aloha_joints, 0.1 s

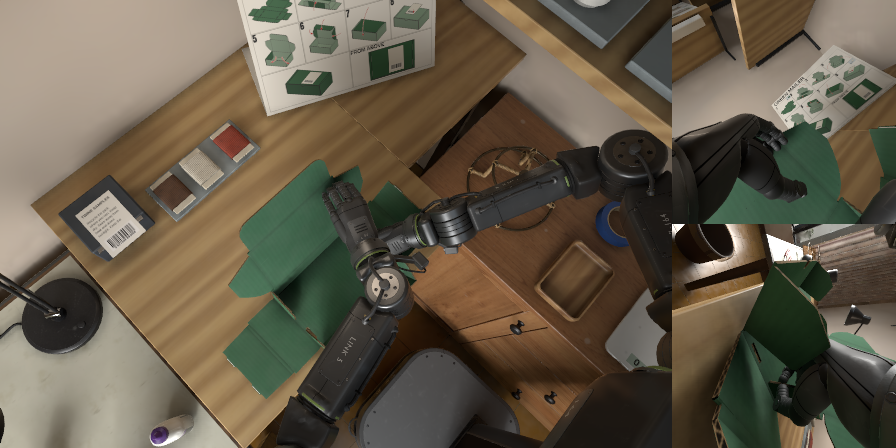R joints 75 49 -102 108 45 -25 -18, 533 -101 22, 61 -4 -79, 2 100 -3, 0, tips 12 30 91, 16 41 91, 5 38 52, -8 36 47, -19 35 43. L joints 69 19 -84 101 3 -59 75, 592 -86 153, 53 -24 -81, -74 33 -58, 53, tips 13 -7 105, 18 -72 105, 3 -72 105, -10 -71 102, -23 -74 92. Torso joints 798. Base. Camera 442 169 943, 17 -26 -95, -72 -69 6
[1.211, 0.331, -1.460, 1.756, 0.050, -1.024, 1.314, 0.65, 0.013, -0.007, 0.105, 0.018, -0.072, 0.105, 0.003, -0.072, 0.105, -0.010, -0.071, 0.102, -0.023, -0.074, 0.092, 1.314, 0.852, -1.789, 1.890, 0.785, -0.438, -0.323, 0.00, 0.012, 0.030, 0.091, 0.016, 0.041, 0.091, 0.005, 0.038, 0.052, -0.008, 0.036, 0.047, -0.019, 0.035, 0.043, 0.798, 0.000, 0.000, 0.000]

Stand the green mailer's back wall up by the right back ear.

[1.228, 0.380, -1.462, 1.786, 0.114, -0.974, 1.276, 0.65, 0.013, -0.007, 0.105, 0.018, -0.072, 0.105, 0.003, -0.073, 0.105, -0.011, -0.072, 0.102, -0.023, -0.074, 0.092, 1.309, 0.847, -1.792, 1.882, 0.784, -0.439, -0.321, 0.00, 0.020, 0.051, 0.077, 0.020, 0.025, 0.077, 0.005, 0.038, 0.053, -0.008, 0.035, 0.047, -0.018, 0.035, 0.043, 0.798, 0.000, 0.000, 0.000]
